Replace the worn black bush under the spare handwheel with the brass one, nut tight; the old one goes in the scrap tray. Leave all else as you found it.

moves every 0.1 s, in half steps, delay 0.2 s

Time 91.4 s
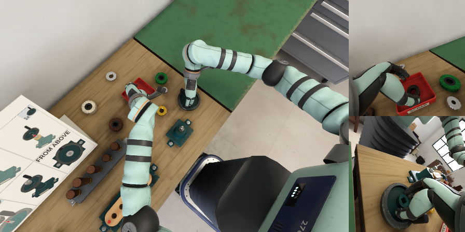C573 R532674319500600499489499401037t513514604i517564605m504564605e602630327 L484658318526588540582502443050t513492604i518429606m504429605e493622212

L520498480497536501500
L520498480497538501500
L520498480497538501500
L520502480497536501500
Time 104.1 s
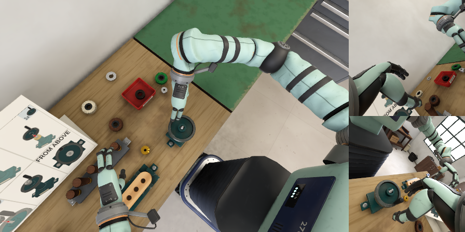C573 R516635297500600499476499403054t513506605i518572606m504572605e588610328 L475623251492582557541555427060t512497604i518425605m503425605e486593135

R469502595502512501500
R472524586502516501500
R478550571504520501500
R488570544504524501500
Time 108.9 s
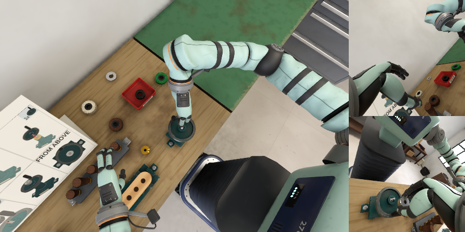C573 R521634286499600501512501401021t513520604i518554605m503554605e583610325 L475623251492582557541555427060t512497604i518425605m503425605e486593135

R503536497498498499500t500509498i499494498m501496499
R503518499
R504504500
Ri500494498
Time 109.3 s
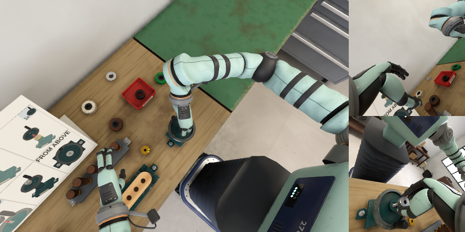C573 R522643282500600500516500401022t513520604i518554605m503554605e583616323 L475623251492582557541555427060t512497604i518425605m503425605e486593135

hold
hold
hold
hold
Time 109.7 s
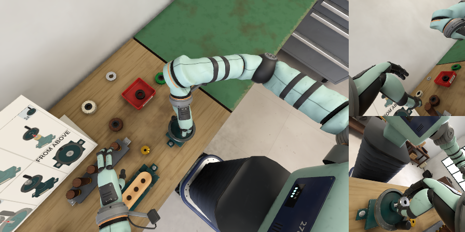C573 R522644282500600500516500401022t513520604i518554605m504554606e584617323 L475623251492582557541555427060t512497604i518425605m503425605e486593135

hold
R504496501
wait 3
R503502499
R505504498
R505506498
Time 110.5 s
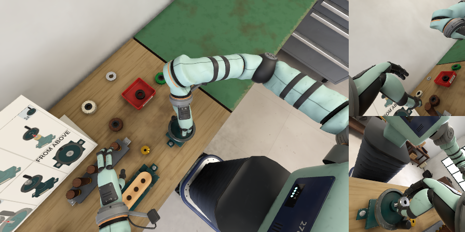C573 R522644282500600500516500401022t513520604i518554605m504554606e584617323 L475623251492582557541555427060t512497604i518425605m503425605e486593135

R504506500
R503506499
R503508499
R504508501
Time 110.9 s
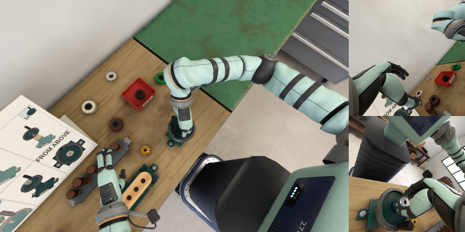C573 R523646282500600500516500401022t513520604i518554605m504554606e584618323 L475623251492582557541555427060t512497604i518425605m503425605e486593135

R504506501t502510498
R502502501
Rt502511498m500495498
Rt501513497i499492498m500494498
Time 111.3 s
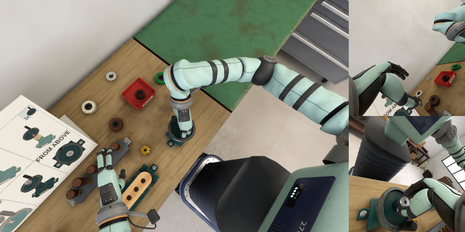C573 R523648282500600500516500401022t513520604i518554605m504554606e584620322 L475623251492582557541555427060t512497604i518425605m503425605e486593135

Rt501511498i500493498m500495498
R502498501500502500500t501513497i500492498m500494498
R502498501500512500500
R502498501500524500500e515516501
R502498501500530500500
R502500501500534500500
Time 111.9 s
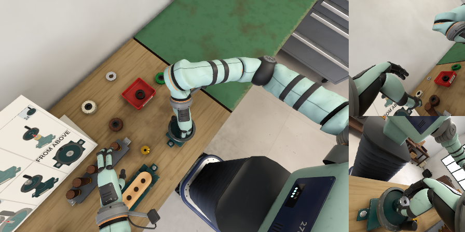C573 R523648282500600500513500401021t513520604i518554605m504554606e585620323 L475623251492582557541555427060t512497604i518425605m503425605e486593135

R502500501500538500500t501511498i499493498
R502498501500542500500t501513497i499492498
R502498501500542500500i499492497
R502498501499538502500
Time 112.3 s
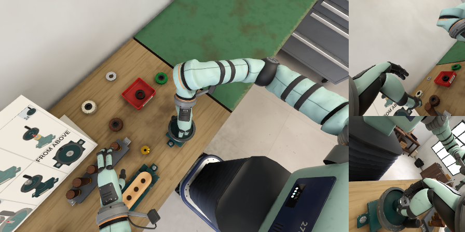C573 R522648282500600500487500401021t513520604i518554605m504554606e590623324 L475623251492582557541555427060t512497604i518425605m503425605e486593135

R502498501499524502500
hold
Rt502512497i499493498
Rt502514497i499492498
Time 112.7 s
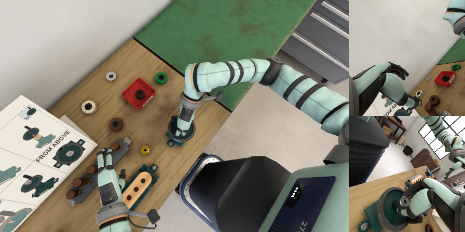C573 R522648281499600500462500408021t513520605i518554605m504554606e595626326 L475623251492582557541555427060t512497604i518425605m503425605e486593135

Rt501510497i499494498m500495498
Rt500503499i500498499m500498499
R503500499500502500500t499499500i501500500m500501500
Rt499499500i500501500m500501500
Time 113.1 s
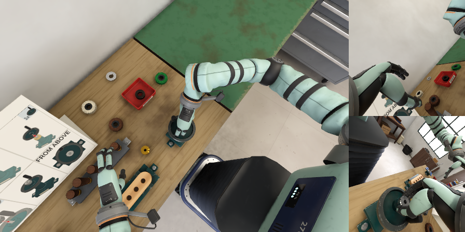C573 R522648282499600500461500408021t514520605i518554605m504554606e595626326 L475623251492582557541555427060t512497604i518425605m503425605e486593135

R504498501t500498500i500502500m500502500
Rt500498500i500503500m500503500
R502498501500494500500t500495500i500506500m500508500
R504496501500468500500t500494500i500509500m500510500
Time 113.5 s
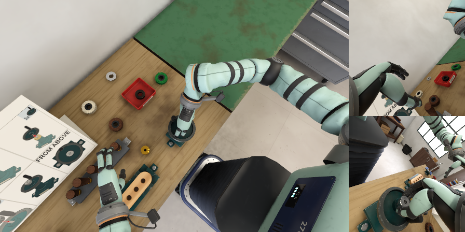C573 R522648282499600500461500408025t513518604i518556605m504556606e595626326 L475623251492582557541555427060t512497604i518425605m503425605e486593135

R503492503500444500500t500496500e460484487
R501492503500458500500m500503500
hold
hold
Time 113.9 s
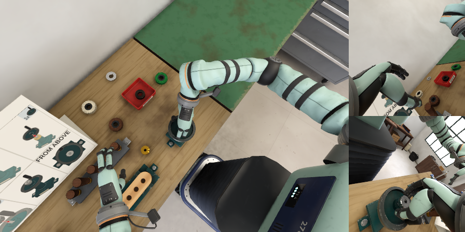C573 R523648282500600500482500402039t513513604i518564605m504565606e591624325 L475623251492582557541555427060t512497604i518425605m503425605e486593135

hold
hold
R492498521
R482498536501500498500
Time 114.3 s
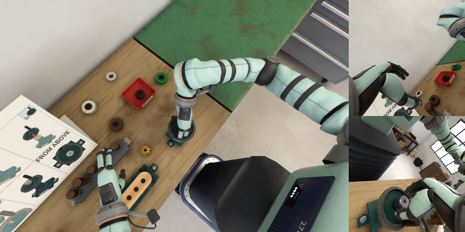C573 R522647282500600500489500401041t513513604i518566605m504566606e589623324 L475623251492582557541555427060t512497604i518425605m503425605e486593135

R480498531
R485498522502500501500i499495500
R495498519i499491500
R503498520i499490500
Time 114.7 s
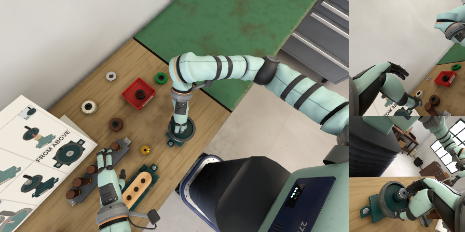C573 R519647287501600500489500401044t513513604i519573605m504565606e587621324 L475623251492582557541555427060t512497604i518425605m503425605e486593135

R513498522i500489500
R525498520i501489500
R532496512i501493499
R537496503
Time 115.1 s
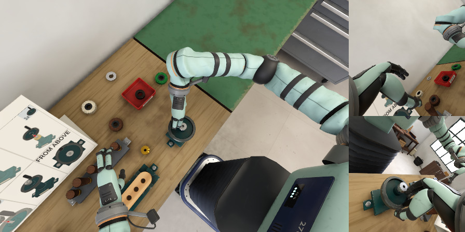C573 R518648291500600500488500401041t513512604i516567605m504565606e588620325 L475623251492582557541555427060t512497604i518425605m503425605e486593135

R536498496i501502500
R535500487i501505501m501503500
R531502480i501505501m501507501
R524504475m501510501
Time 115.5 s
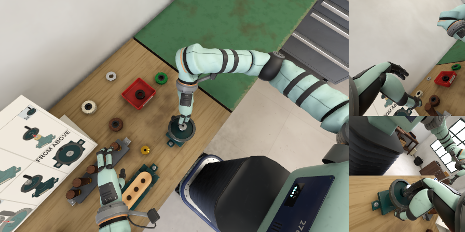C573 R524647293500600500488500401035t513512604i517560605m502560604e594621328 L475623251492582557541554427060t512497604i518425605m503425605e486593135

R512504473i500502500m501514503
R501504475m502515503
R488504481m501516503
R480504486m500513502
